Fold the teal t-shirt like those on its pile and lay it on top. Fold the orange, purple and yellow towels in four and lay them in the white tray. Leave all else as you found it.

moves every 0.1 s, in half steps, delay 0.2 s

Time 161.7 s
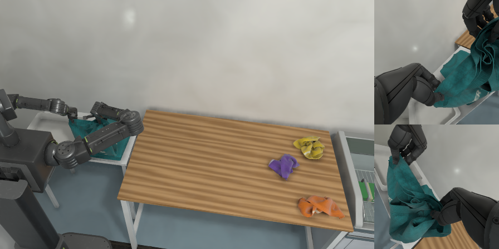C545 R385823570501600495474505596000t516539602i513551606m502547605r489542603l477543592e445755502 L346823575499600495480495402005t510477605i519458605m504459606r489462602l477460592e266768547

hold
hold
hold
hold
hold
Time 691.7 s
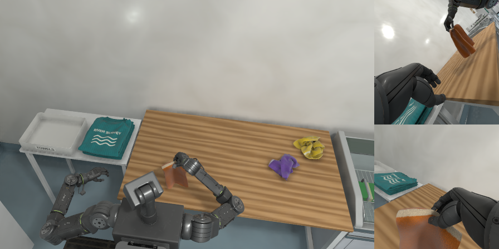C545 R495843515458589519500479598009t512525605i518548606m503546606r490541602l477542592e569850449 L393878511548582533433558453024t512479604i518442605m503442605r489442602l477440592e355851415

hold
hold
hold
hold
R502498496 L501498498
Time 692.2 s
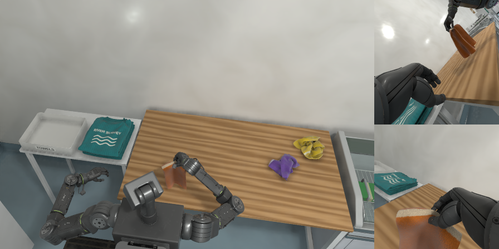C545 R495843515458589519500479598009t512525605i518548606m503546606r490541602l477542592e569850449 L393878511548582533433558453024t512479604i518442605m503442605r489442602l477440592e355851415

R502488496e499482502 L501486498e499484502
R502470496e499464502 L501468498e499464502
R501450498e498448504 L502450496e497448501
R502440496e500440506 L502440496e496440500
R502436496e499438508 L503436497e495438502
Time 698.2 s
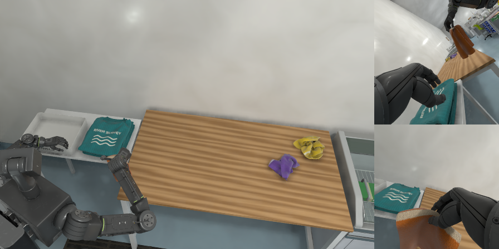C545 R421828512470589535542479589009t512525605i518548606m503547606r490541602l477542592e460835421 L327863552557582509420558486024t512479604i518442605m503442605r489442602l477440592e251836481

B506509501
B506509500
B507509499
B507508500
B506508500
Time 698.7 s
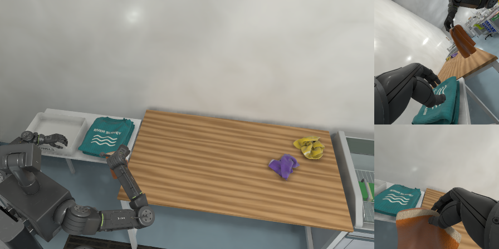C545 R419828518470589535541479589009t512525605i518548606m503547606r490541602l477542592e458835426 L325863558557582510420558486024t512479604i518442605m503442605r489442602l477440592e249836486

B505508500
B505507500
B505507500
B505507500
B505506500
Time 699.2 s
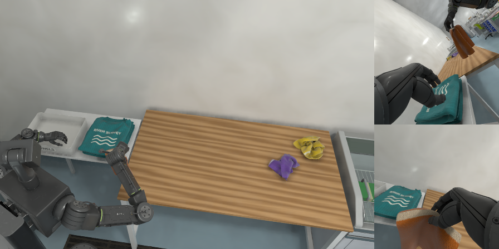C545 R417828523470589535541479589009t512525605i518548606m503547606r490541602l477542592e456835431 L323863563557582510420558486024t512479604i518442605m503442605r489442602l477440592e247836491

B504505500
B504505500
B503504500
B503504500
hold
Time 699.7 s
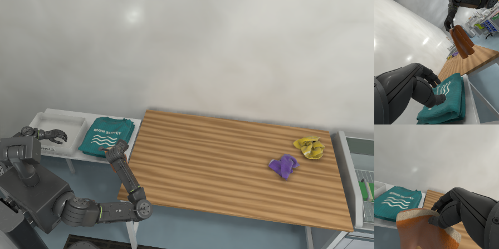C545 R416828526470589535541479589009t512525605i518548606m503547606r490541602l477542592e455835435 L322863566557582510420558486024t512479604i518442605m503442605r489442602l477440592e246836495

B502502500
hold
hold
hold
hold
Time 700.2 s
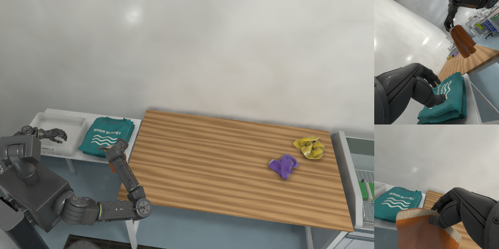C545 R415828528470589535541479589009t512525605i518548606m503547606r490541602l477542592e454835437 L321863568557582509420558486024t512479604i518442605m503442605r489442602l477440592e246836496

hold
hold
hold
hold
hold
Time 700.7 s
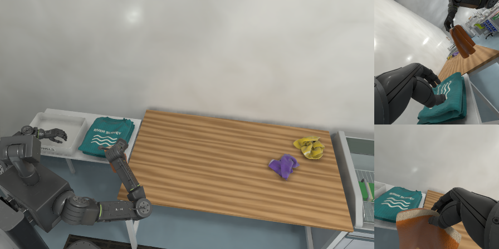C545 R415828528470589535541479589009t512525605i518548606m503547606r490541602l477542592e454835437 L321863568557582510420558486024t512479604i518442605m503442605r489442602l477440592e246836496

hold
hold
hold
hold
hold
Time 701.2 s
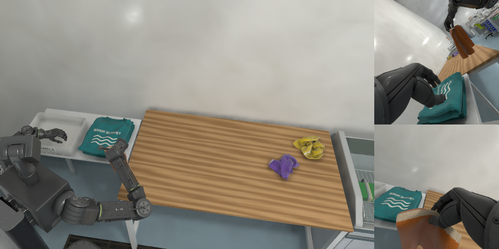C545 R415828528470589535541479589009t512525605i518548606m503547606r490541602l477542592e454835437 L321863568557582510420558486024t512479604i518442605m503442605r489442602l477440592e246836496

hold
hold
hold
hold
hold
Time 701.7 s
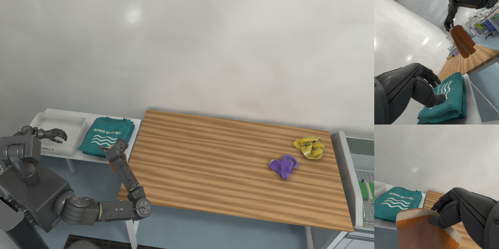C545 R415828528470589535541479589009t512525605i518548606m503547606r490541602l477542592e454835437 L321863568557582510420558486024t512479604i518442605m503442605r489442602l477440592e246836496

hold
hold
hold
hold
hold
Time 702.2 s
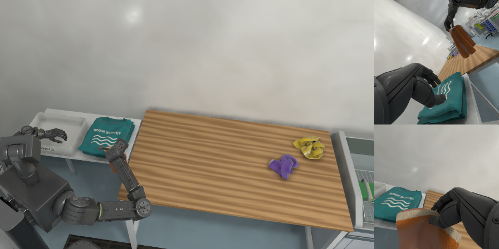C545 R415828528470589535541479589009t512525605i518548606m503547606r490541602l477542592e454835437 L321863568557582510420558486024t512479604i518442605m503442605r489442602l477440592e246836496

hold
hold
hold
hold
hold
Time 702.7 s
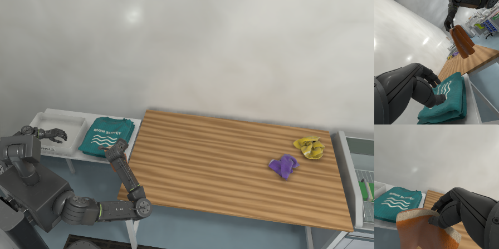C545 R415828528470589535541479589009t512525605i518548606m503547606r490541602l477542592e454835437 L321863568557582510420558486024t512479604i518442605m503442605r489442602l477440592e246836496

hold
hold
hold
hold
hold
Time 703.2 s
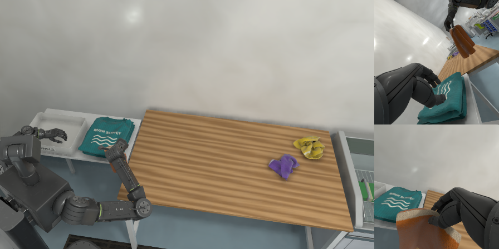C545 R415828528470589535541479589009t512525605i518548606m503547606r490541602l477542592e454835437 L321863568557582510420558486024t512479604i518442605m503442605r489442602l477440592e246836496

hold
hold
hold
hold
L521496511500506506500
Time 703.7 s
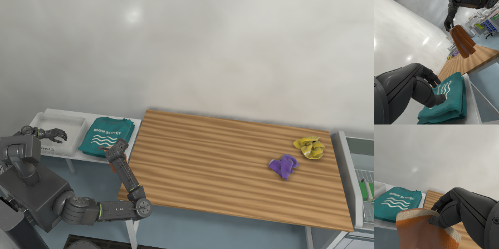C545 R415828528470589535541479589009t512525605i518548606m503547606r490541602l477542592e454835437 L321863568557582510420558486024t512479604i518442605m503442605r489442602l477440592e246836496

L542492524500510511500
L556486536499514517500
L559486540500514520500
L559484540500514520500
L559484540501514518500
